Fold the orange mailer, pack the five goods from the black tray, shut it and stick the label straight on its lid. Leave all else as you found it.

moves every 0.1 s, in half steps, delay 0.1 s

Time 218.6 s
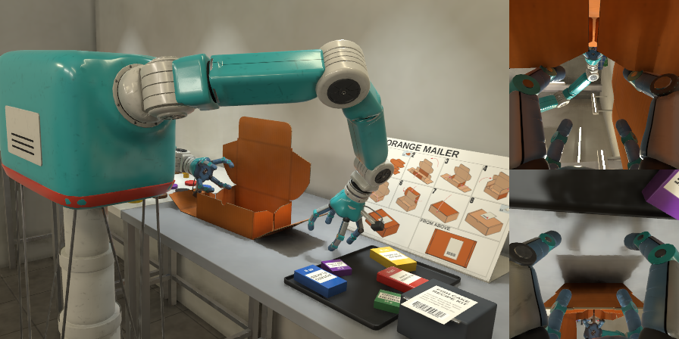C512 R552600522466588533406466492094t500445623i553500623m500552623r447500624e541502462 L477583597573509432541573554084t500549623i549500623m500452623r452500623e368566619

R471502532509500511500
R467488531513500513500
R467474529515500515500 Li517500497
R469470529517500515500
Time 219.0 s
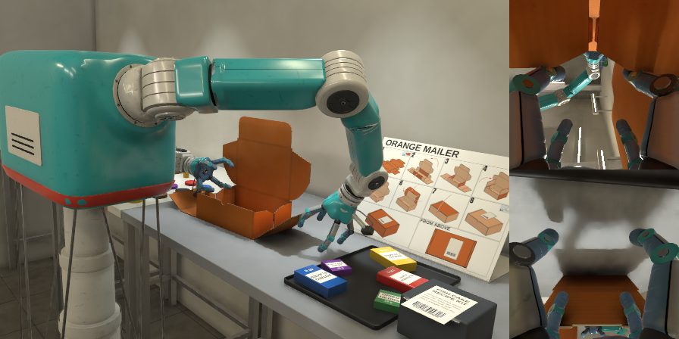C512 R546601529459582539409460489100t500443623i557500623m500556623r444500623e541506463 L477583597573509432541573554084t500549623i549500623m500452623r452500623e368566619

R467474529517500517500
R467480531517500517500
R465486533517500517500
R463486535513500513500
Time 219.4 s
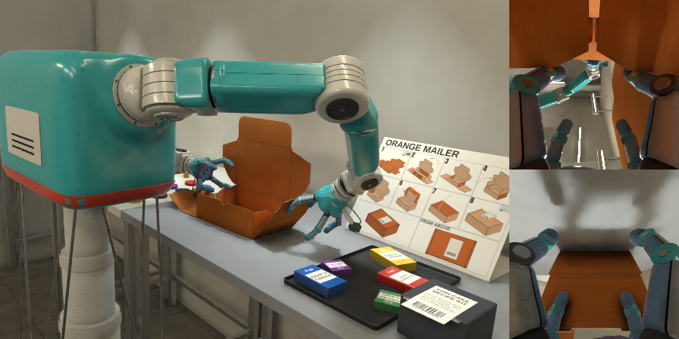C512 R539595536449571548415450484100t500443623i557500623m500557623r444500623e541509461 L477583597573509432541573554084t500549623i549500623m500452623r452500623e368566619

R463484535509500511500
R463486535507500509500
R463490535505500506500
R461494535506500505500 Lt500504499
